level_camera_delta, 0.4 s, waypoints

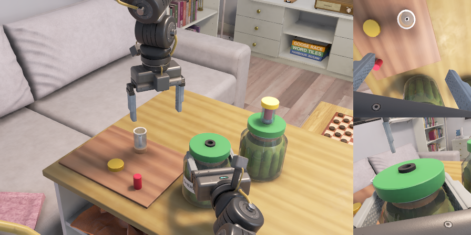R 88 559 734, -18 -1 98, 98 0 18, 83. L -39 515 854, 0 100 0, 91 0 41, 109. Camera 1429, 1 53 85, 100 -2 0

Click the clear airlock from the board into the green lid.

R499502500499500500490 L455547541501488501500
